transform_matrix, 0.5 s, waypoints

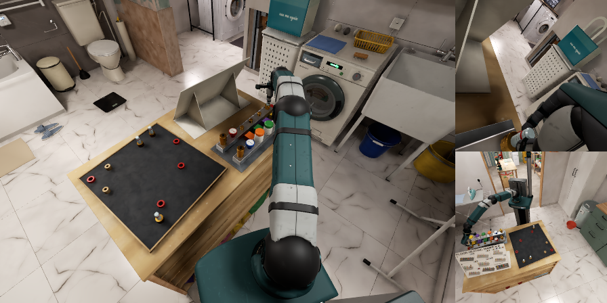R 775 -326 104, 0 0 -100, 90 -43 0, 3, tips 13 33 124, 18 58 126, 7 45 69. Base. Head -18 52. Camera 12 149 778, 59 -19 -79, -31 -95 0
matrix: 0.432 0.902 0.003 0.775 0.902 -0.432 -0.002 -0.326 -0.001 0.003 -1.000 0.104; gripper: 0.003; thumb: 0.013 0.033 0.124; index: 0.018 0.058 0.126; middle: 0.007 0.045 0.069
base: 0.000 0.000 0.000
head: -0.317 0.904

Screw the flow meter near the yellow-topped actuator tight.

matrix: 0.431 0.902 0.003 0.775 0.902 -0.431 0.000 -0.326 0.001 0.003 -1.000 0.105; gripper: 0.010; thumb: 0.013 0.028 0.124; index: 0.018 0.063 0.125
